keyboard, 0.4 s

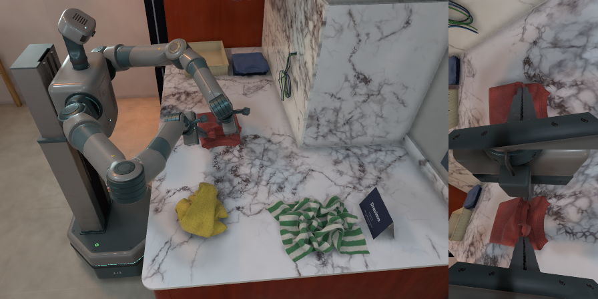R -94 909 1127, 32 71 63, 13 62 -77, 2. L 43 906 1153, 23 83 51, 14 50 -86, 2. Base. Camera 959, 0 66 75, 100 1 0

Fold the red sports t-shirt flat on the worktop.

R> f8 s3 i1 x2 L> f7 s2 i1 l1 x2
